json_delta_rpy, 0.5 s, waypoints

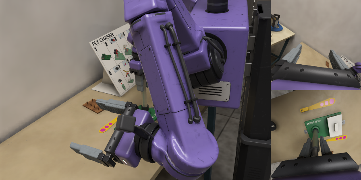R 325 -57 146, 0 0 -100, 32 95 0, 29. L 251 484 349, 97 -22 -7, -17 -89 43, 94. Base. Camera -2 872 670, 32 -82 -48, -94 -32 -8

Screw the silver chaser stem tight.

{"right": {"position": {"x": 0.3, "y": 0.0, "z": 0.6}, "rotation": {"roll": 0.1, "pitch": 0.1, "yaw": 50.4}, "grip": 0.24}, "left": {"position": {"x": -0.1, "y": -0.3, "z": 0.2}}}
